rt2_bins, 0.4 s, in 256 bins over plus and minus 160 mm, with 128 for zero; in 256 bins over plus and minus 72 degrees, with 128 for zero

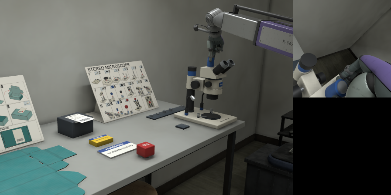R 656 -447 327, 1 1 -100, 23 -97 -1, 28, tips 15 25 122, 24 67 123, 7 68 122, -8 29 69, -17 31 62. Base. Camera 62 1126 530, 51 -83 -24, -85 -53 3

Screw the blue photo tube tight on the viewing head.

0 128 128 128 128 128 44 219 128 127 128 128 128 128 128 128 128 128 128 128 128 128 128 128 128 128
